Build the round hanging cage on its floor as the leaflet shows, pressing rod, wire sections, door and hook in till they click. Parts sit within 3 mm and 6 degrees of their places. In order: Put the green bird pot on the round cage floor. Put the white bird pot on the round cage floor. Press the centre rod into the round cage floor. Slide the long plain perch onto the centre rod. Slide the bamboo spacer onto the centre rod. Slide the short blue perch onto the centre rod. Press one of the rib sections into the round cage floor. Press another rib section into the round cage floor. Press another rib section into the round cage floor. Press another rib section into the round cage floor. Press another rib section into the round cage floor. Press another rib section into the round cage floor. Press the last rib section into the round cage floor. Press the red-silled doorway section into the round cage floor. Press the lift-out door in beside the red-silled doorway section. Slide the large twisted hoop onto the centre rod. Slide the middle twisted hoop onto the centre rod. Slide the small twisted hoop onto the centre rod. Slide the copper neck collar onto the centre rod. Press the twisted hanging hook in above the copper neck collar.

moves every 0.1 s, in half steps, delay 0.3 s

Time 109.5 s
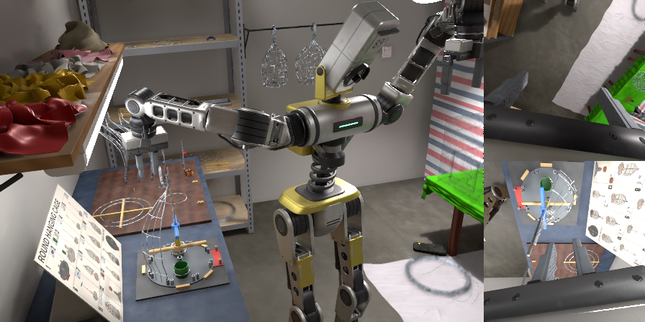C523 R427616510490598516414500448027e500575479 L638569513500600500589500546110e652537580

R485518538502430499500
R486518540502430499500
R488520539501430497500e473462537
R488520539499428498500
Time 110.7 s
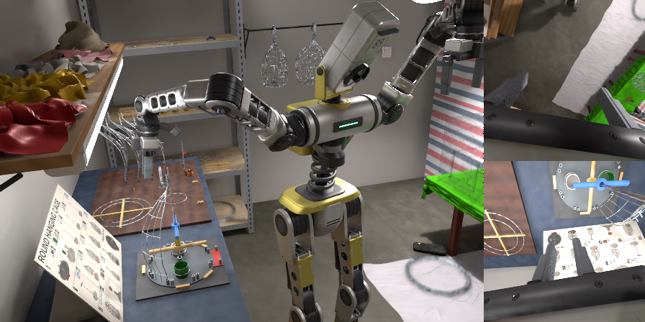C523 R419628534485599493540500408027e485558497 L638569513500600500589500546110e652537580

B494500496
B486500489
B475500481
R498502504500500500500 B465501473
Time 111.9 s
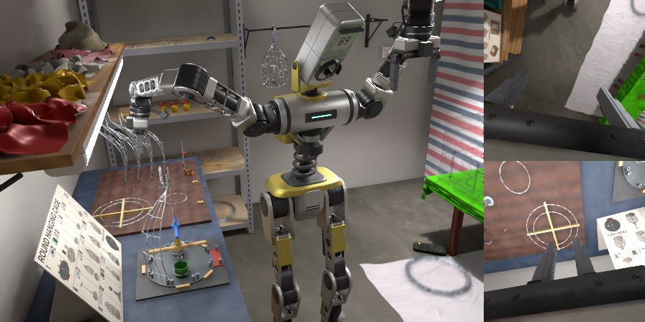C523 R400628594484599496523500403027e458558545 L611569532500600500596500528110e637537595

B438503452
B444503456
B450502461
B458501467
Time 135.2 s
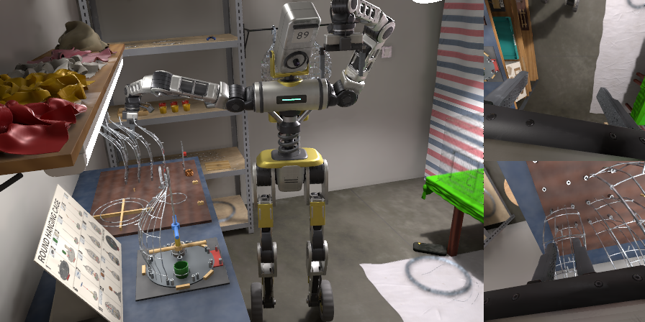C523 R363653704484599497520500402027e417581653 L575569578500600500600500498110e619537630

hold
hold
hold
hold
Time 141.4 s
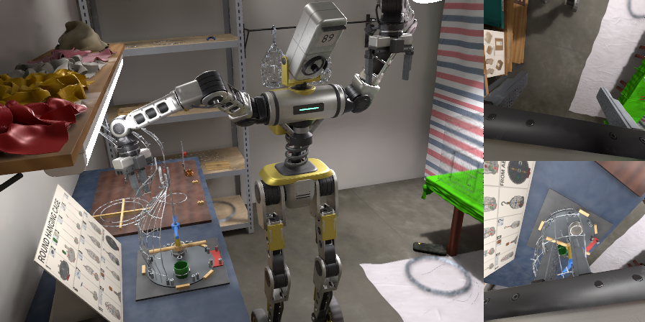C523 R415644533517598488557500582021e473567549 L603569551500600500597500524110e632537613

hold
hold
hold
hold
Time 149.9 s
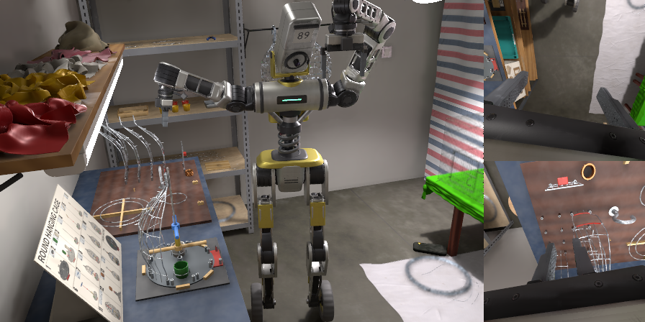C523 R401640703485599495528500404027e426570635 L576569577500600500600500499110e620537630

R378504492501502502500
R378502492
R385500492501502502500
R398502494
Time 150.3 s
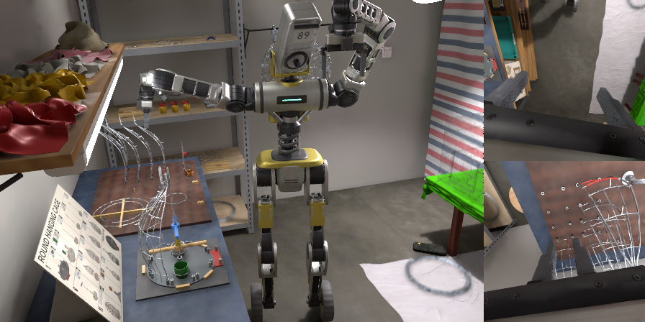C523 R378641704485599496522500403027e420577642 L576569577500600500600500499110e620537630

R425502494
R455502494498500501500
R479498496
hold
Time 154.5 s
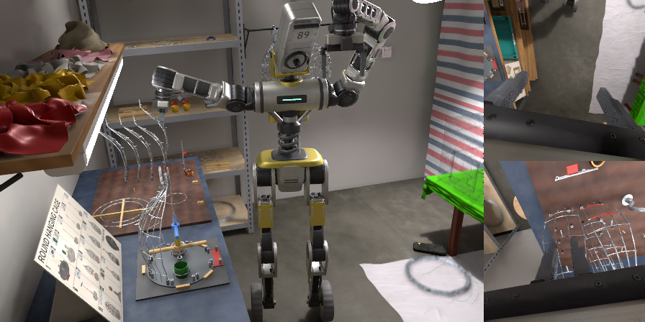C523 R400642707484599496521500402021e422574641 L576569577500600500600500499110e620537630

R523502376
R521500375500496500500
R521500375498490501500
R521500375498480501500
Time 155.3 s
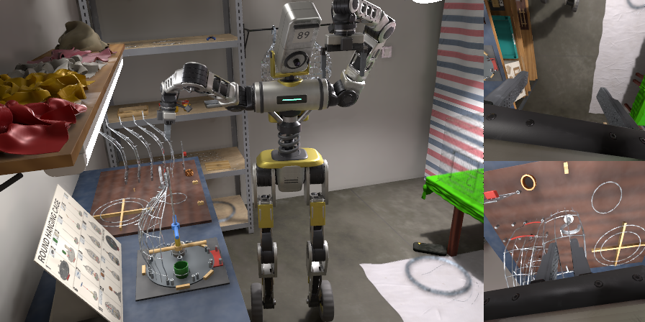C523 R412643657484599496531501405021e455567603 L576569577500600500600500499110e620537630

R522500374497450499500
R521498372496450500500
R521500372497450502500
R522500374498452501500
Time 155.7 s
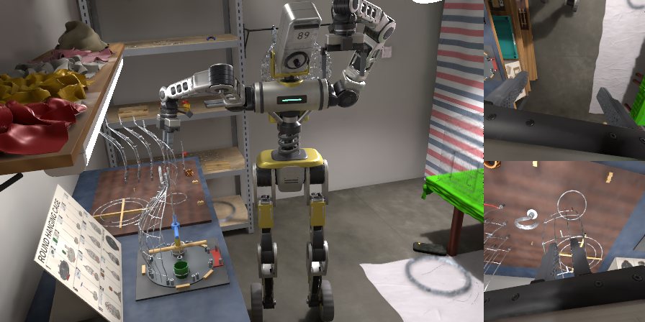C523 R418643630486599490562501421021e478568595 L576569577500600500600500499110e620537630

R522500374498452501500e544508500
R522500374498450501500e533506502
R522500374496450500500e522510499
R523500376496452500500e510512497
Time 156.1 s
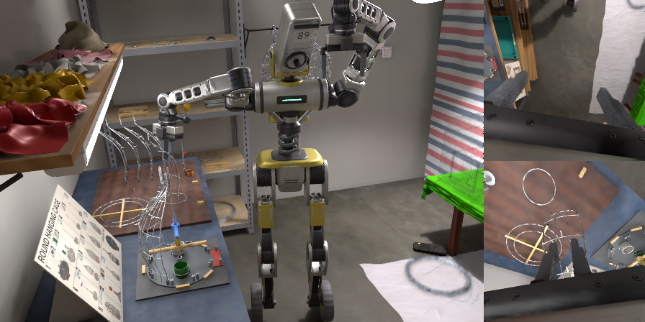C523 R423643602491598485586500449021e494571593 L576569577500600500600500499110e620537630

R522500374497452499500e501512495
R522500374497450499500e491516492
R523500379497452499500e481518490
R520502387496460500500e478520490
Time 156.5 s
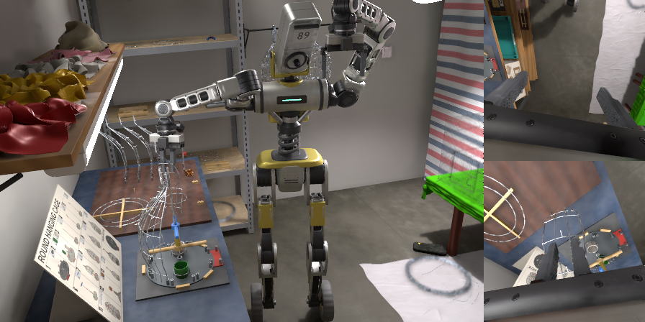C523 R428644575497598481599500484021e499574593 L576569577500600500600500499110e620538630

R518506400497472502500e475522489
R514510420498484501500
R509512444
R504506470
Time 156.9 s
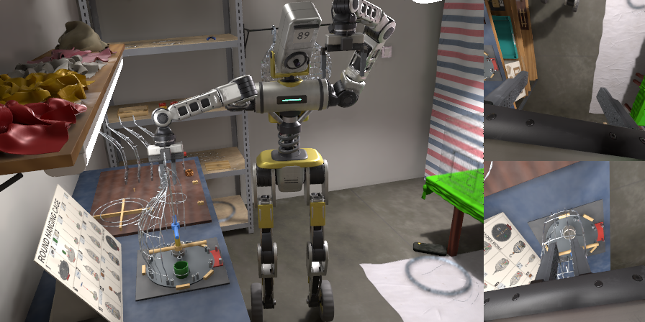C523 R433644549504598480599500517021e496578590 L576569577500600500600500499110e620537630

R499502491
hold
hold
hold
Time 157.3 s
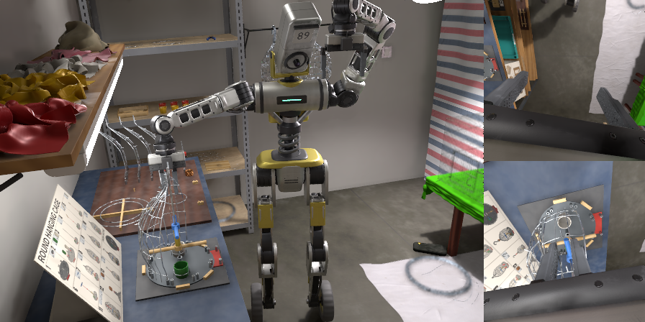C523 R435646538504598480598500521021e493582589 L576569577500600500600500499110e620538630

hold
R498498501
R497498499
R497498499500498500500
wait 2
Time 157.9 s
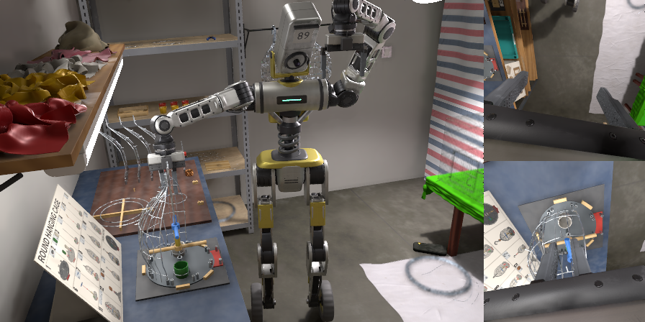C523 R435646539504598480598500521021e493582589 L576569577500600500600500499110e620538630

hold
R502500496504500500500
R503500494507500500500
R501506495
R501514497502500499500
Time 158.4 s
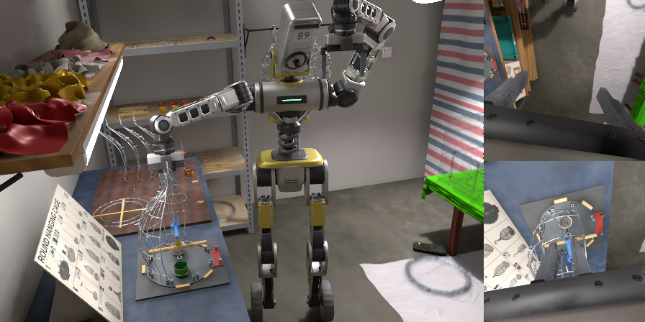C523 R435646539504598480598500522021e492582589 L576569577500600500600500499110e620538630

R502520499
R500524500
R500524500
R500520500
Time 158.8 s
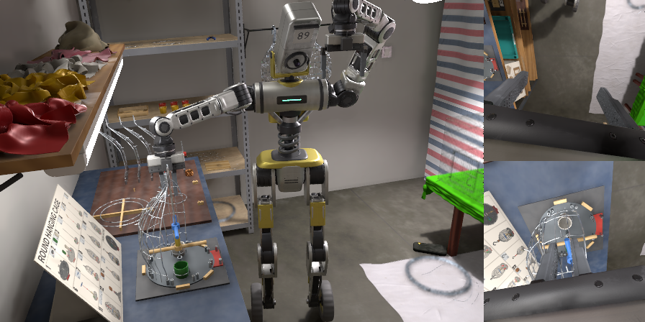C523 R435648537505598483598499522021e491584588 L576569577500600500600500499110e620538630

hold
hold
R500504500
hold
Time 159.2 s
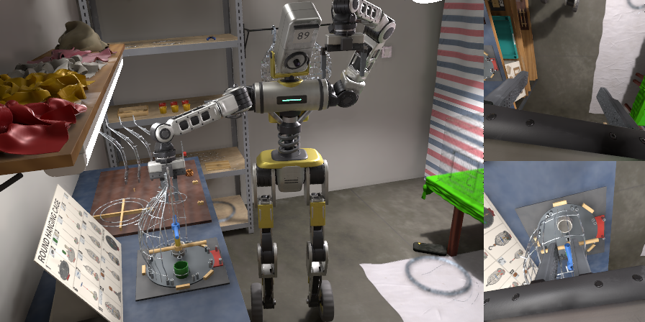C523 R435652537505598483598499522021e491586588 L576569577500600500600500499110e620538630

R498506501
R498516501
R499528503503500501500
R498538504504500500500
R498548504
R498548504
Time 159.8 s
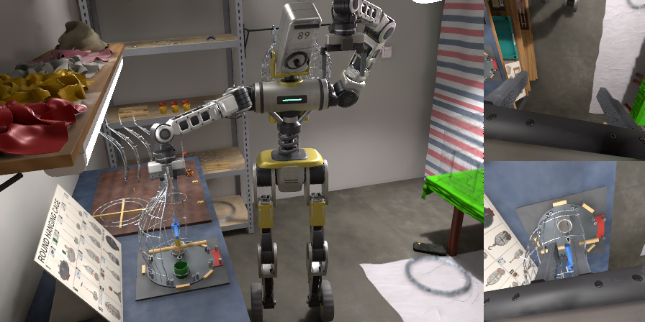C523 R435652537505598483598499522021e491587587 L577569577500600500600500499110e620538630

R498548504
hold
hold
R499536503e495506499
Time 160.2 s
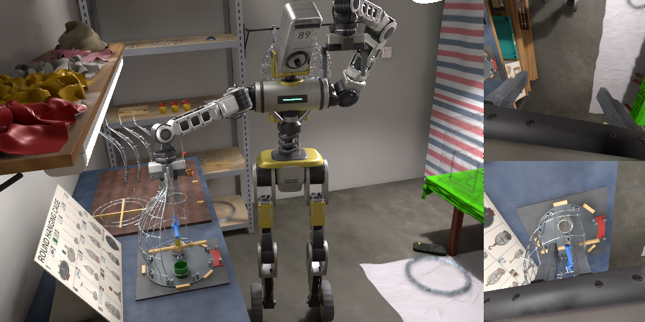C523 R435653537504598483597500522021e490587587 L577569578500600500600500499110e620537630

R499524503
R500512500503500498500
R500502500502500499510
R500500500500500500506
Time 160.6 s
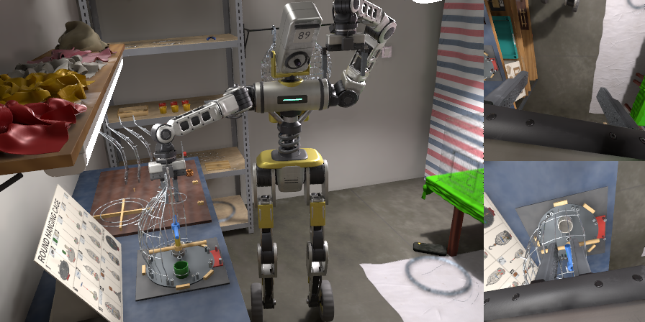C523 R435653537504598483597500522021e490587587 L577569578500600500600500499110e620538630

hold
hold
R499496503
R499478505
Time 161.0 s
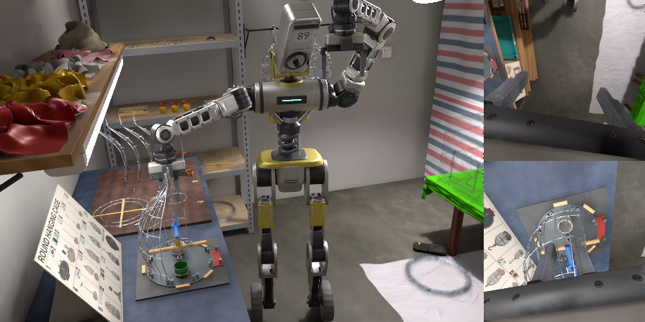C523 R435653537504599483597500522027e491586588 L576569577500600500600500499110e620538630

R497460511
R493460525500502500500
R487468542500504500500
R477482569500512500500
R467494591500524500500e510472510
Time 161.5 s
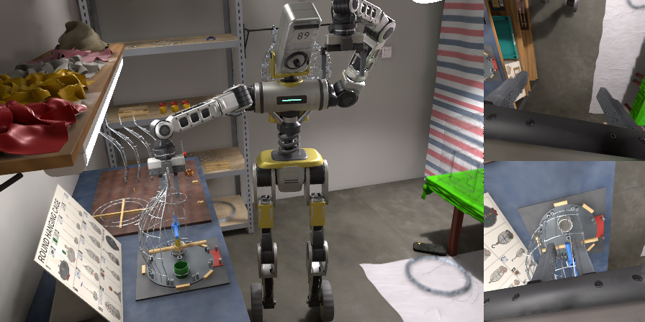C523 R435648539504599483597500522027e491584588 L576569577500600500600500499110e620538630

R458498605500532500500
R455498611500536500500
R455498614502540499500
R455500614502540499500e478480506
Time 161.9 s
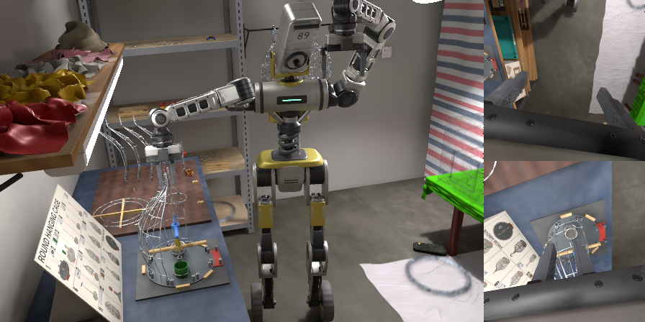C523 R430644553502598483599500512027e494578590 L576569577500600500600500499110e620538630

R454498612500540500500
R455498614500540500500
R453498615501538502500
R455498614501538502500
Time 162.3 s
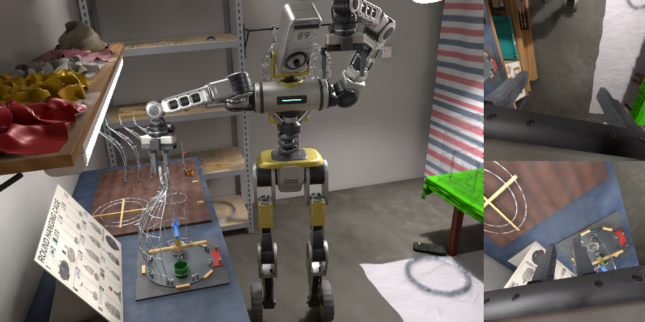C523 R420643577498598482599499484027e492574592 L576569577500600500600500499110e620538630

R455498614500540500500e440488512
R457498614502540499500e433486515
R464498618502538499500e432490518
R471500618503538501500e434492522
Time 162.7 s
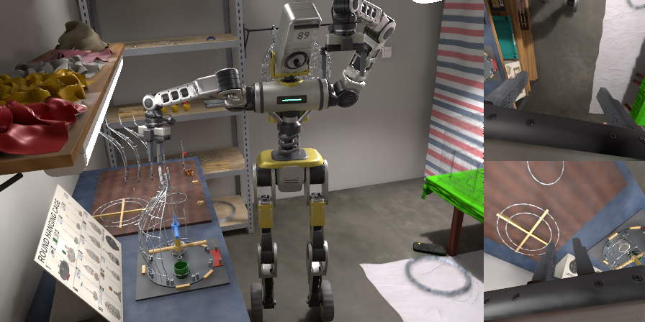C523 R410643602492598483590500456027e482571593 L576569577500600500600500499110e620537630

R481500619503538501500e434494526
R486498621502538499500
R490498623500536500500
R492498622500536500500
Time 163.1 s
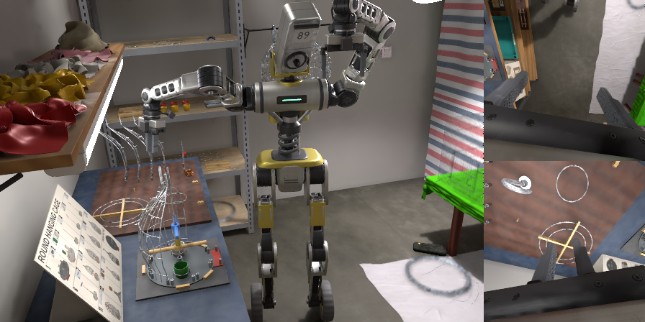C523 R402642628488598487573499431027e467569597 L576569577500600500600500499110e620537630

R493498621502538499500
R493496621502538499500
R493498612502534499500
R494498598502530499500
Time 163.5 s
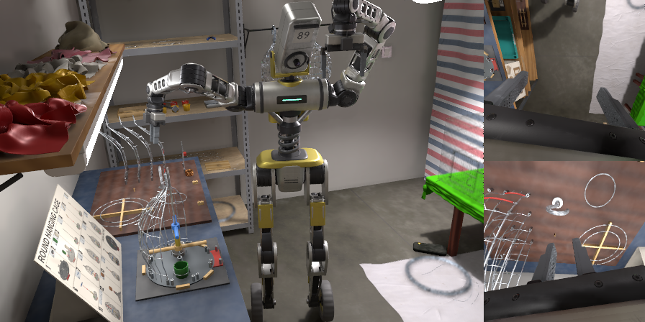C523 R400642654485598490551499414027e451568605 L576569577500600500600500499110e620537630

R495498572502522499500
R497500543502512499500
R499500519501506502500
R500500504501502502500
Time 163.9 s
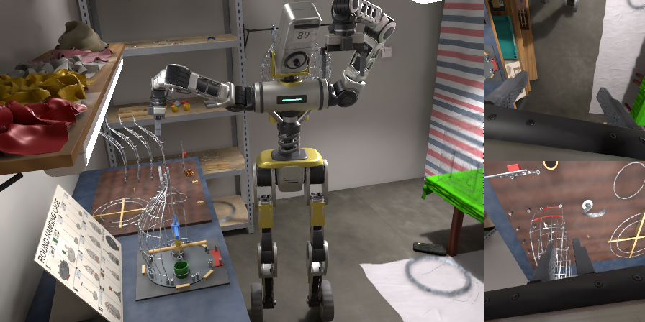C523 R399641679485599495527499404027e436570618 L576569577500600500600500499110e620537630

R500500500
hold
R499504498
R496518498
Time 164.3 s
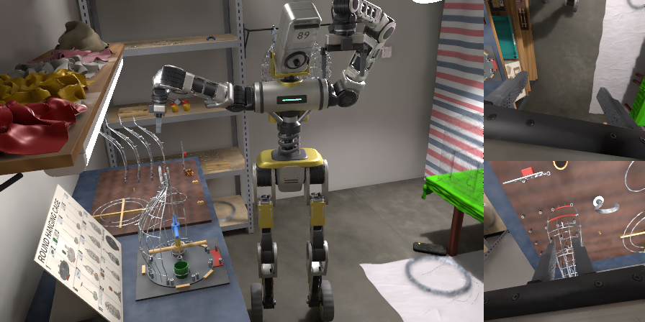C523 R398641685484599496521500402027e433571621 L576569577500600500600500499110e620537630

R494536497
R492548498
R492550498
R495534499
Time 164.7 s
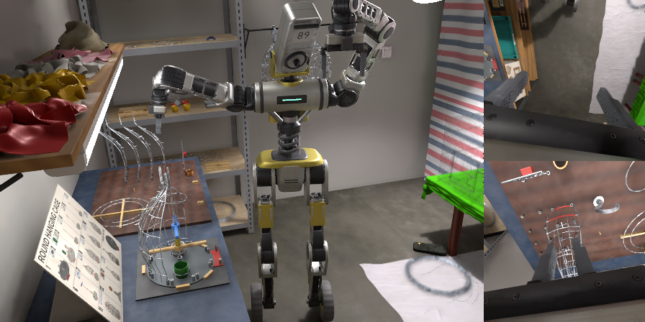C523 R398643684484599497521500402027e433571621 L576569577500600500600500499110e620537630

R497514499
R498504501
R500502500
R500502500499500498500
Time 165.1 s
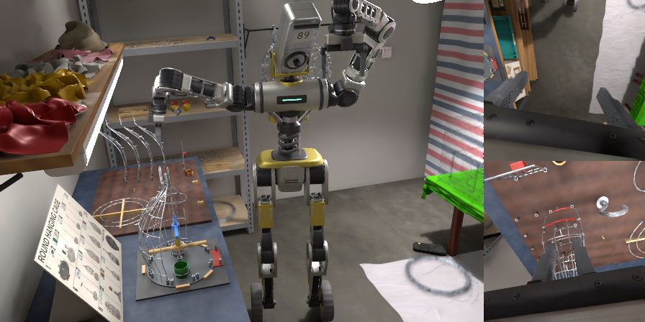C523 R396652684484599497521500402027e430573623 L576569577500600500600500499110e620537630

hold
hold
R499500498500500500473
hold
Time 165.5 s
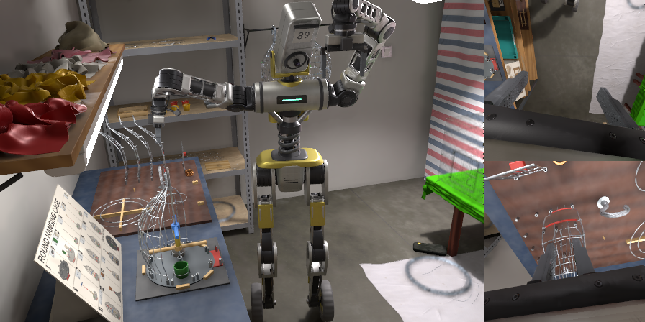C523 R396653684485599497521500402027e430574623 L576569577500600500600500499110e620537630

hold
R500500500
hold
hold
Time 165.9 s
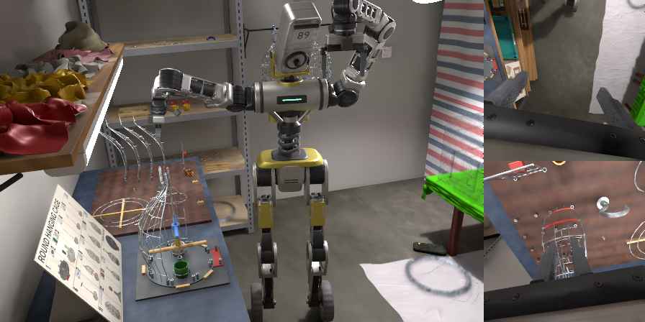C523 R396653684485599496521499402021e430574623 L576569577500600500600500499110e620537630

hold
R500500500
hold
R502500499
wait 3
R500484500
R499468503
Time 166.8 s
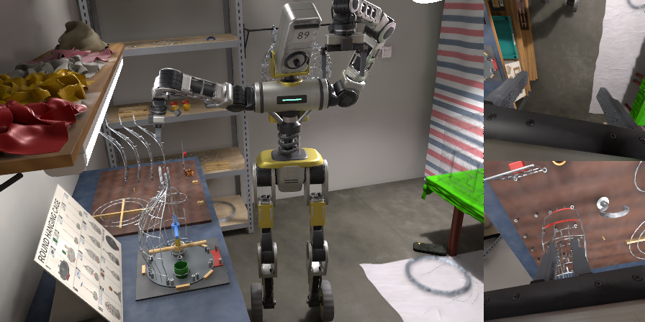C523 R396653684485599497521500402021e430574623 L576569577500600500600500499110e620537630

R496458516
R493456536
R491466565e474498547
R489482589501500502500e459510570
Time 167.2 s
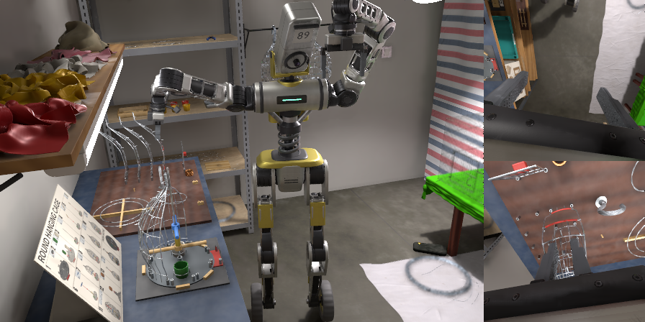C523 R396648684485599496521499402021e431573623 L576569577500600500600500499110e620537630

R486496596
R482506584
R481520552
R485526522
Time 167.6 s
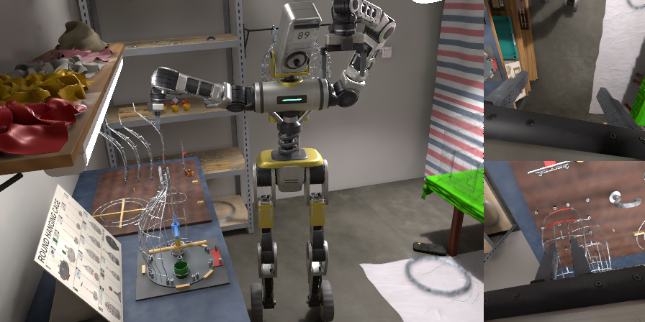C523 R394642700485599496521500402021e425574632 L576569577500600500600500499110e620537630

R490518506
R497506502500500500500
hold
hold
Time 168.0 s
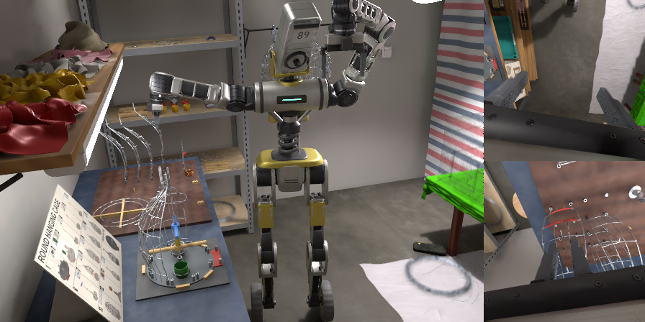C523 R391646710485599497521500402021e419580643 L576569577500600500600500499110e620537630

R504500500499500503500
R510500501498500504500
R508502502
R503506501
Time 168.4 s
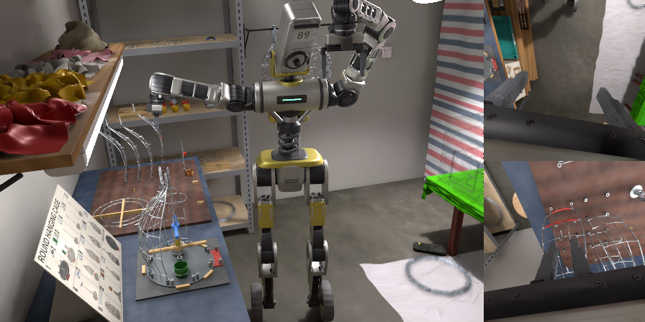C523 R390647710485599496521500402021e419580643 L576569577500600500600500499110e620537630

R500516500
R500524500
R502526499
R502522499
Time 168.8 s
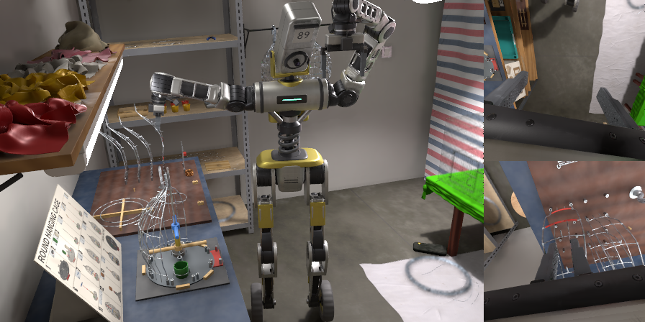C523 R392648710483598495521499402021e419580644 L576569577500600500600500499110e620537630

R500514500
hold
hold
R500502500500500500510
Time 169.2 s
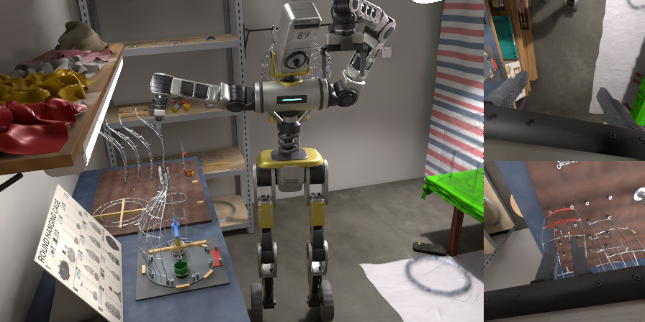C523 R392653710483598496521499402021e418581644 L576569577500600500600500499110e620537630

R500502500500500500505
hold
hold
R500496500
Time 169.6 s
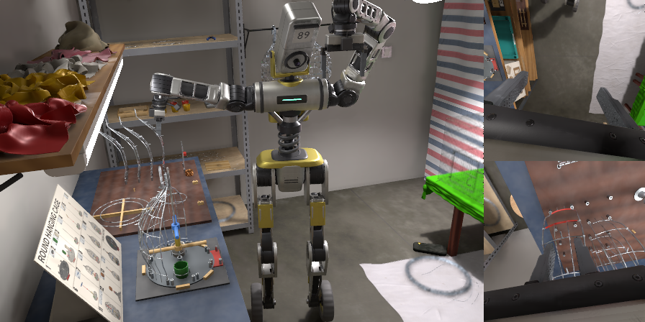C523 R392653710483598495521499402030e418581645 L576569577500600500600500499110e620537630

R503480501
R508462502
R520458502
R528462500
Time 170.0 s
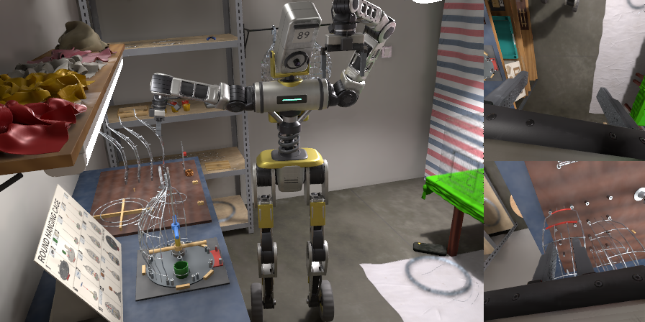C523 R392653710483598495521499402026e418581645 L576569577500600500600500499110e620537630

R518464483
R500464461501500497500
R477470432
R459480413502500499500
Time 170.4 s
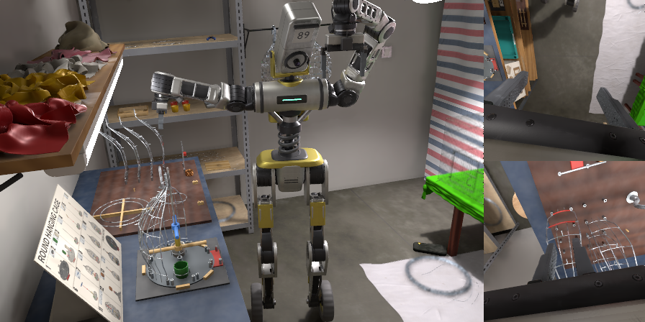C523 R396644710483598496521499402026e419579643 L576569577500600500600500499110e620537630

R453498407502500499500
R458512411
R469516435
R479512459
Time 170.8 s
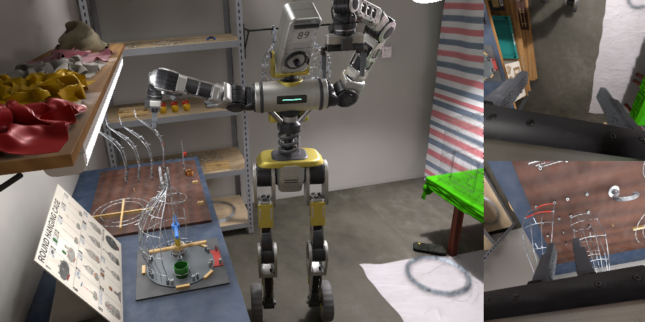C523 R390638694484599497521500402026e425574632 L576569577500600500600500499110e620537630

R489506481
hold
hold
R497518499
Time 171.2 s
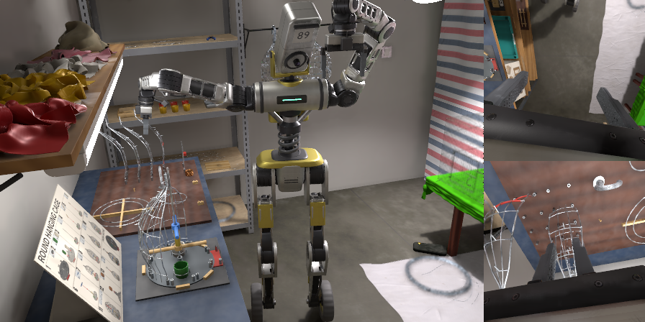C523 R384641682485599497521500402026e430574623 L576569577500600500600500499110e620537630

R492540498
R490550499
R492548498
R495530499
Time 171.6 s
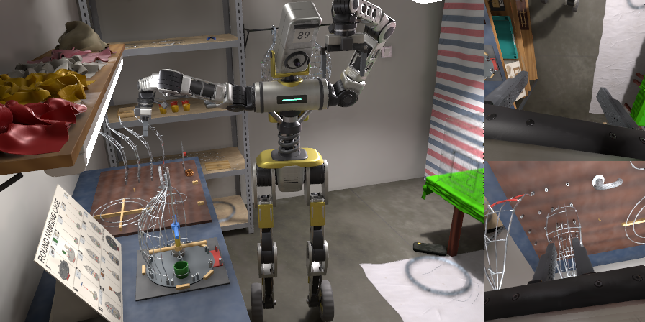C523 R384644681484599496521500402026e430574623 L576569577500600500600500499110e620537630

R498514501
R500504500
R500502500
R500500500500500500474
